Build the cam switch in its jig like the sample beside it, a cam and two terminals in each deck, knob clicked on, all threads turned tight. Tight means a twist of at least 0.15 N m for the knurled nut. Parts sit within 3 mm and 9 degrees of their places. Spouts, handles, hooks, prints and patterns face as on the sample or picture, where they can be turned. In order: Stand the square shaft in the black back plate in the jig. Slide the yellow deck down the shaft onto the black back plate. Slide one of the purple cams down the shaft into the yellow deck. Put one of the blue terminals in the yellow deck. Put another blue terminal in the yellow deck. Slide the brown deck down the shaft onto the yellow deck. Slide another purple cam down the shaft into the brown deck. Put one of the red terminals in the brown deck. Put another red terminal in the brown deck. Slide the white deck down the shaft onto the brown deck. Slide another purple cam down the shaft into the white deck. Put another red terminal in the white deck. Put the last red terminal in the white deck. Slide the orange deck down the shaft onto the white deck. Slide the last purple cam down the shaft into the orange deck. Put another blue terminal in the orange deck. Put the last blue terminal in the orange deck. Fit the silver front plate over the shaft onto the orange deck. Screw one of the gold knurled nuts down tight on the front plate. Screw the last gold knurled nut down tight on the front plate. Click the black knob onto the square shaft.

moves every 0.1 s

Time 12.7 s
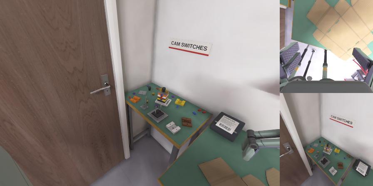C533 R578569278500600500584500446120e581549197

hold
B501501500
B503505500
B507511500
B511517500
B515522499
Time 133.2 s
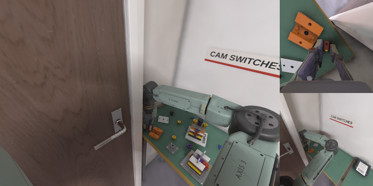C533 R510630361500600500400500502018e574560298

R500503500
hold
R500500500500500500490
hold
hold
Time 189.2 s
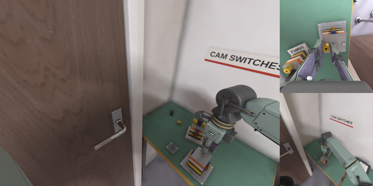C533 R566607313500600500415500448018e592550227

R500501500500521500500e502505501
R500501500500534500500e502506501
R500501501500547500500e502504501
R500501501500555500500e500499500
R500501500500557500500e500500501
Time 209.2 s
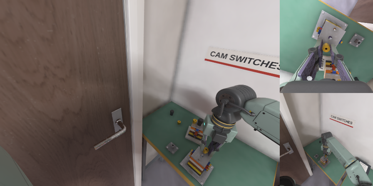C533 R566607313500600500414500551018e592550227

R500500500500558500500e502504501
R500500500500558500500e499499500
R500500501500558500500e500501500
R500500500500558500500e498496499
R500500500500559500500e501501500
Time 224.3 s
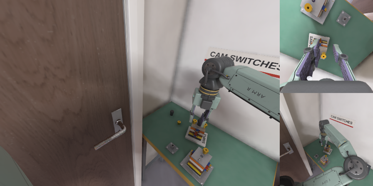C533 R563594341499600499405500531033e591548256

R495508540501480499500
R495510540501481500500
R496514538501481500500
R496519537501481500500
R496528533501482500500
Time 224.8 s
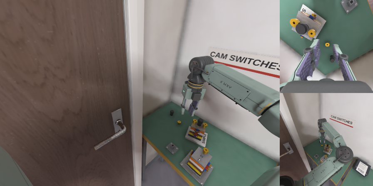C533 R560600361500600499400500496033e587554276

R496537529501484499500
R498542518501490499500
R500540506
R501533500
R500522500
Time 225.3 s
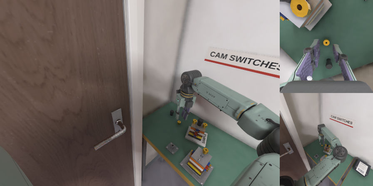C533 R559620369500600500402500481033e586564283

R500511500
hold
hold
R500500500
R500501500
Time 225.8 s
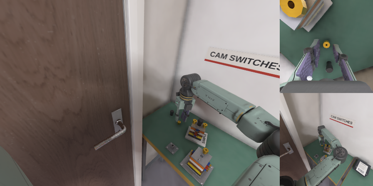C533 R559623369500600500402500481033e586565283

R500507500500501500500
R500513500500502500500
R500514500e501510502
R500511501
R499507500
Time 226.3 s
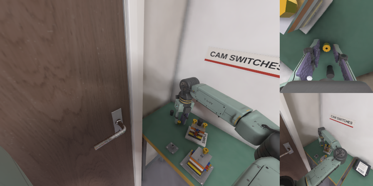C533 R559628369500600500401500483033e587569283

hold
hold
hold
R500500501500500500480
hold
R500500500
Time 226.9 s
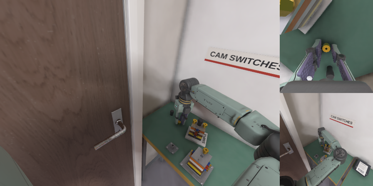C533 R559628370500600500401500483021e587569283

hold
hold
hold
hold
hold
R500489500
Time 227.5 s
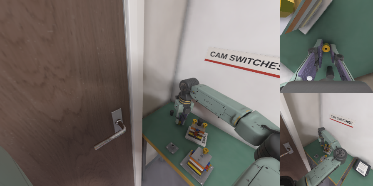C533 R559628369500600500401500483018e587569283

R500476499500498500500
R500464495500488500500
R500459490500477500500
R500463487500469500500
R500473484499465500500
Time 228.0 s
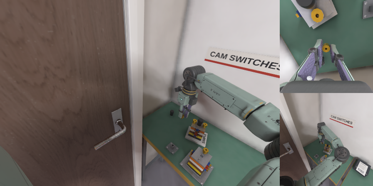C533 R559610365501600501414501450018e587561280

R499480482499464500500
R499483480499463500500
R500485478500462500500
R500488477500462501500e506495482
R499490476500462501500e505491479
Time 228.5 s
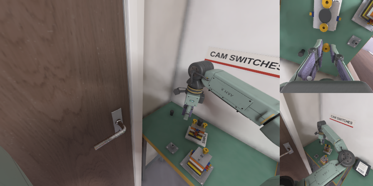C533 R559602354500600501465501406018e590559272

R499491475499462500500e505494480
R499492475499462500500e506500481
R499494474500462500500e505494477
R499496474500463500500e505495476
R499496474499463500500e505499478
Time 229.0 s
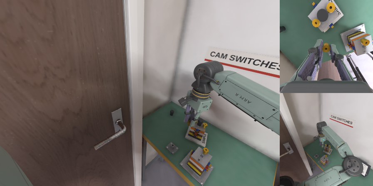C533 R558599340500600501532501405018e593557260

R499498474499462500500e503495476
R499499474499462500500e503497476
R499499473500462500500e504504477
R499500473500462501500e503501475
R500501474499462501500e502501476
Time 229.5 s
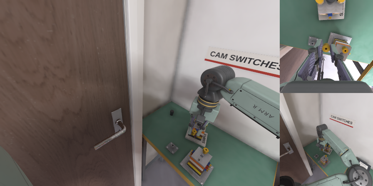C533 R558598326500600501585501447018e595557247

R499501473499462500500e501500475
R499503473500462500500e500501475
R499504472500463500500e502508475
R499507470499467500500e504518476
R499509470499474500500e503520477
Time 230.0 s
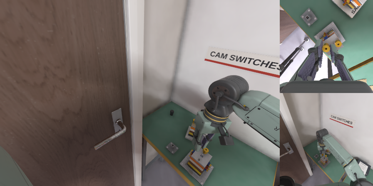C533 R557600313500600500600500503018e596560234

R500511475499483500500
R500510484500492500500
R500507492
hold
R500500500499500500500
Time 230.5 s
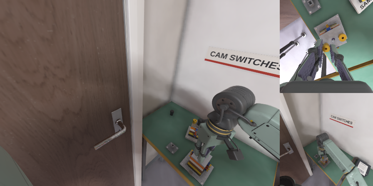C533 R557604305500600500598500519018e596566227

hold
hold
R500501500
R500503500
R500504500
R500504500
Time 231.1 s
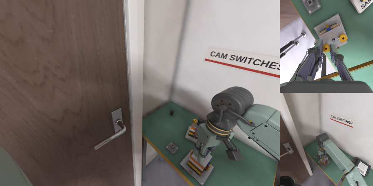C533 R557605305500600499598500519018e596566227

R500504500
R500504500
R500504500
R500504500
R500503500
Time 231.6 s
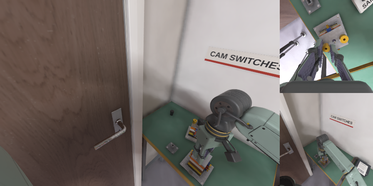C533 R557607305500600499598500519018e597567227

R500500500
hold
hold
hold
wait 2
R500500501500522500500
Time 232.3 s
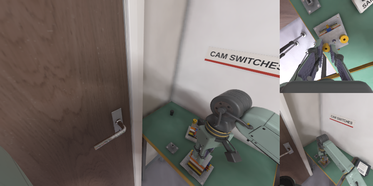C533 R557607305500600500598500519018e597567227

R499500501500545500500
R499501500500556500500
R500501500500556500500e491473490
R500501500500557500500
R500501500500556499500
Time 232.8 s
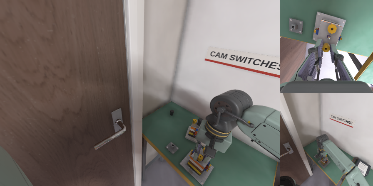C533 R557607305499600500574500433018e593555223

R500501500500555499500e493482496
R500501501500557500500e496490498
R500501501500557500500e500499501
R500501501500556500500e501501500
R500501500500555500500e501502500
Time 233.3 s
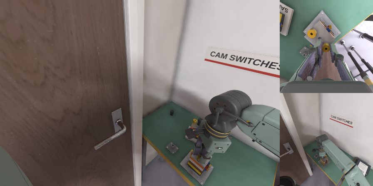C533 R557607305500600500484500401018e591550222

R501501500500557500500e501503500
R501501501500556500500e500500500
R500501501500557500500e501502501
R500501501500557500500e501501501
R501501500500556500500e501503501
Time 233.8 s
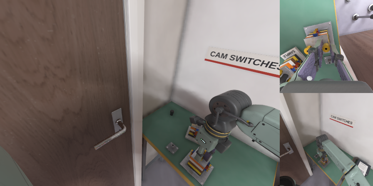C533 R557607305500600500407500464018e591550222

R501501500500555500500e499498499
R501501500500556500500e499498500
R500501500500557500500e500500501
R500501500500556500500e499499502
R500501500500555500500e501503501
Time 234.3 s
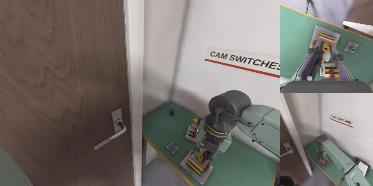C533 R557607306500600500420500560018e591550222

R501501500500556500500e500501500
R501501500500556500500e501502501
R500501500500555500500e501502501
R500501500500556500500e500499500
R500501500500557501500e499498499
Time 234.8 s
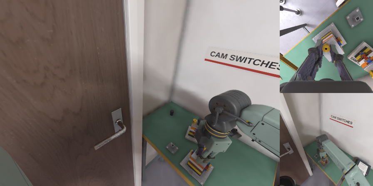C533 R557607306500600500507500600018e591550222

R500501500500557501500e498496498
R500501500500552500500
R500501500500533500500
R500501500500514500500
hold
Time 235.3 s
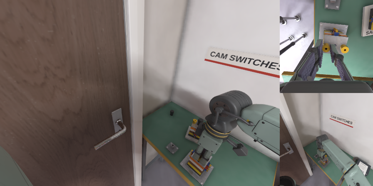C533 R557607305500600500571500570018e589545221

hold
R500500500500500500500
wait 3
R500500500500476500510
R500501500500453500500
R500501501500444500500e513530508
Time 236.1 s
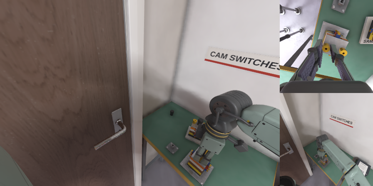C533 R557607305500600500545500589022e591550221

R499500501500443500500
R499500500500443500500
R500500500500444500500
R500500500500443500500e503509504
R500500500500442500500e499497500
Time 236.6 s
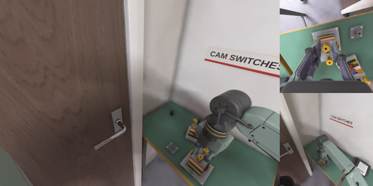C533 R557607306500600500446500584028e595562225

R500500499500444499500e500499499
R500500499500444500500e500500500
R500500500500442500500e501502500
R500500500500442500500e499496498
R500500500500442500500e501502500
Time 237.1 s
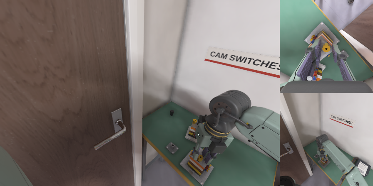C533 R557607305500600500400500497028e595561225

R500500500500443500500e500499499
R500500500500444500500e501504502
R500500500500442500500e500500499
R500500500500442500500e500500499
R500500500500443500500e499496498
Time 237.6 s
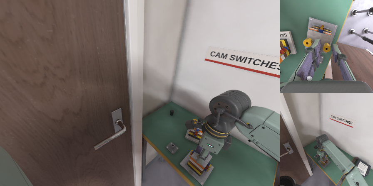C533 R557607305500600500451500413028e595561225

R500500500500443500500e501503500
R500500500500443500500e501502499
R500500500500443500500e499497500
R500500500500443500500e500499499
R501500500500442500500e500500500
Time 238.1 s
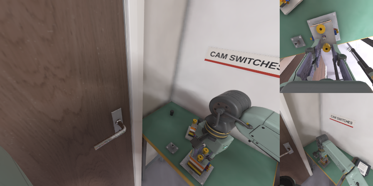C533 R557607305500600500550500413028e595561225

R501500500500442500500e501504501
R500500500500443500500e499497499
R500500500500443500500e501503500
R500499500500442500500
R500500501500451500485
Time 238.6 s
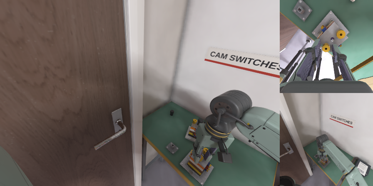C533 R557607305500600500599500488028e596564226

R500500501500488500500e501503502
R500500500500532500500
R500500499500553500500
R500500500500558500500
R500500500500557500500e490471492
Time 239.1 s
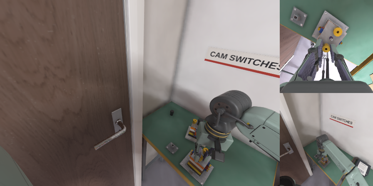C533 R557607305500600500590500457018e594559224

R500500500500557500500
R500500500500558500500e492481495
R500500500500557500500e495489498
R500500500500558500500e500499500
R500500500500559500500e500500500
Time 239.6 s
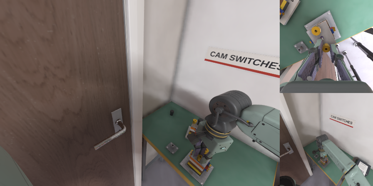C533 R557607305500600500519500402018e591550222

R500500500500558500500e500501500
R500500500500558500500e500501500
R500500501500559500500e500498500
R500500501500558500500e501501501
R500500501500558500500e500499500
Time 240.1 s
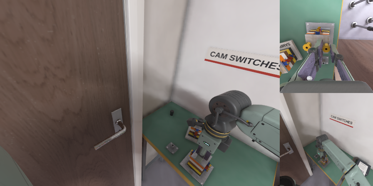C533 R557607305500600500418500442018e591550222

R500500501500558500500e500500499
R500500500500558500500e500501500
R500500500500557500500e499498499
R500500500500558500500e501501500
R500500501500559500500e503506501
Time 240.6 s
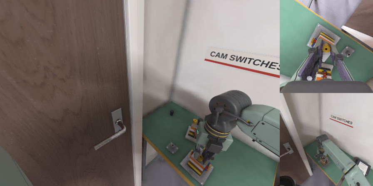C533 R557608305500600500409500542018e591550222

R500500501500558500500e501502501
R501500500500557500500e499498499
R501500500500559500500e498496498
R500500500500559499500e500501500
R500500500500558500500e499499500
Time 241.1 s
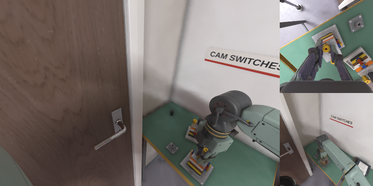C533 R557607306500600500491500600018e591550222

R500500500500555500500e500500500
R501500500500542500500e499498500
R500500500500529500500
R501500500500521500500
R500500500500519500500
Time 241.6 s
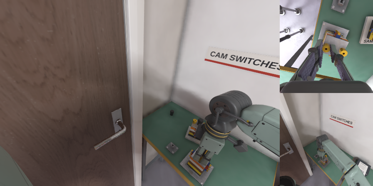C533 R557607306500600500558500582018e590547221

R500500500500519500500
R500500500500518500500
R500500500500511500500
hold
hold
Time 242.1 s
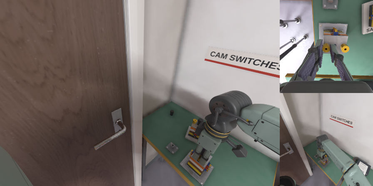C533 R557607305500600500575500566018e588543220

R500500500500477500510
R500500500500453500500e513527506
R500500500500442500500
R500500500500442500500
R500500501500443500500
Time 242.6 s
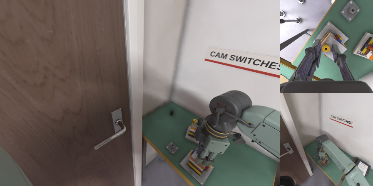C533 R557607305500600500511500599028e593555223

R500500500500443500500
R500500500500443500500e504512505
R499500500500443500500e502505502
R499500500500443499500e500499501
R500500500500442499500e501502501
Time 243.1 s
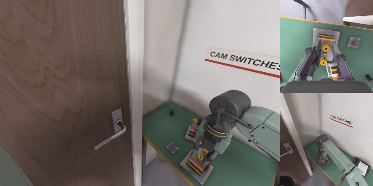C533 R557607306500600500420500560028e595561225

R500500500500442500500e500499499
R500500500500442500500e499497498
R500500500500443500500e500500499
R500500499500442500500e500501499
R500500500500442500500e501503500
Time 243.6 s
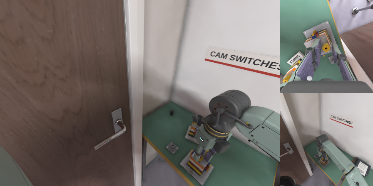C533 R557607306500600500404500471028e595561225

R500500500500441500500e499496498
R500500500500442500500e501503500
R501500499500442500500e500501499
R500500500500442500500e502506501
R500500500500442500500e500499500
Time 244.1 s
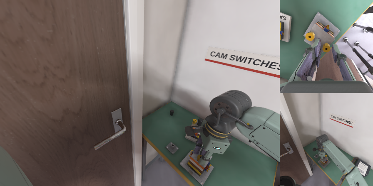C533 R557607305500600500488500401028e595562225

R500500500500443500500e500500500
R501500500500442500500e499497499
R500500501500442500500e501502501
R500500500500443500500e500500501
R500500500500443500500e499497499
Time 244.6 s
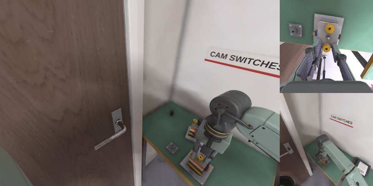C533 R557607305500600500580500440028e595562225

R500500500500443500500e500499500
R500499500500441500500
R500500500500449500486
R500501500500488500500
R500500500500532500500e495483494
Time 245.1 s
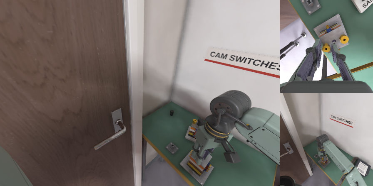C533 R557608305500600500599500513022e596566226

R500499500500553500500
R500499500500558500500
R500499500500558500500
R500499499500558500500e488470492
R500499500500558500500e493483496
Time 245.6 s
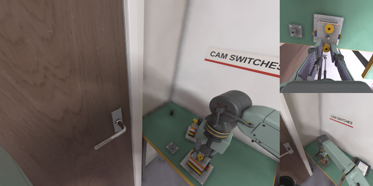C533 R557607305500600500564500423018e592552222

R500499500500557500500e497493499
R500499500500557500500e500499500
R500499500500557500500e501501500
R499499500500557500500e499498500
R499499500500559500500e500501501
